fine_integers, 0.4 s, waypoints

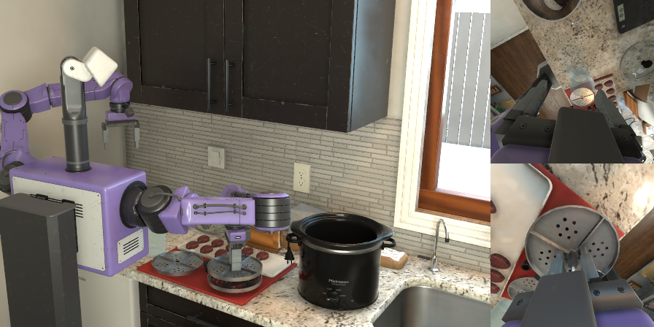R 375 -302 986, 0 0 -100, -79 -62 0, 30. L 481 202 1276, 0 0 -100, 77 -64 0, 94. Base. Camera -1100 -1089 1780, 86 44 -27, 46 -89 1
37480,-30242,98583,28232,-13731,3,3034,48065,20190,127641,-28448,-13261,7,9400,0,0,0

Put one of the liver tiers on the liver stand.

37492,-30250,98236,28231,-13730,22,2255,48053,20228,127640,-28451,-13264,9,9400,2,1,0
